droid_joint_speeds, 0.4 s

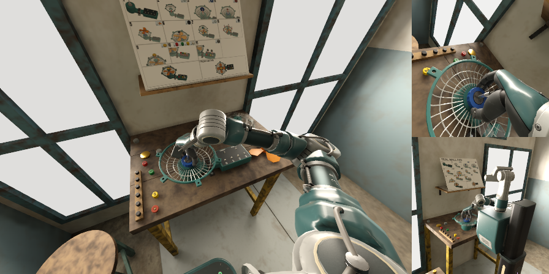R joints 62 52 -57 130 59 -83 44, 412 -83 92, 0 0 -100, 90 44 0, 47, tips 14 14 124, 24 75 125, 6 77 125, -9 40 60, -21 39 54. Torso joints 561. Base. Head -21 43. Camera 68 -32 497, 71 -26 -66, -36 -93 -2

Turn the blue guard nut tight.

[-0.03, 0.04, 0.12, -0.53, 1.23, 0.36, -2.24, 0.43, -0.001, -0.014, 0.000, 0.000, 0.016, 0.000, 0.000, 0.013, 0.000, 0.000, 0.000, 0.004, 0.000, 0.000, 0.002, 0.000, 0.000, 0.000, 0.000, 0.00, 0.00]
